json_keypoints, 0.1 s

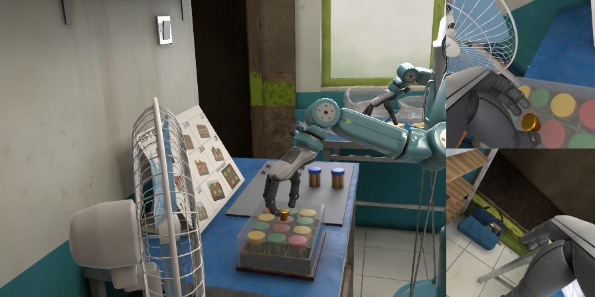R 316 -332 869, -6 0 -100, 100 0 -6, 96, tips 15 -12 123, 21 106 124, 4 106 125. L 433 641 896, 3 -2 -100, -47 -88 0, 35, tips 15 -22 124, 24 -72 126, 6 -72 125. Base. Camera 161 1509 1300, 41 -87 -28, -91 -41 -6
{"right": {"points": [323.2, -332.6, 988.4, 258.5, -332.4, 871.9, 374.3, -332.3, 865.3], "thumb": [15.0, -12.0, 123.1], "index": [21.2, 105.6, 124.3], "middle": [4.0, 106.3, 125.3]}, "left": {"points": [429.7, 643.3, 1016.4, 420.5, 617.0, 896.4, 446.4, 665.5, 896.4], "thumb": [15.0, -21.8, 124.3], "index": [23.8, -71.9, 125.6], "middle": [5.8, -71.7, 125.0]}, "base": [0.0, 0.0, 0.000]}

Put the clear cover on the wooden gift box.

{"right": {"points": [323.1, -332.6, 988.4, 258.5, -332.5, 871.9, 374.3, -332.4, 865.4]}, "left": {"points": [425.2, 643.3, 1059.0, 415.9, 617.0, 939.0, 441.9, 665.7, 939.0], "index": [23.7, -71.7, 125.6], "middle": [5.8, -71.8, 125.1]}, "base": [-0.2, 0.0, 0.000]}
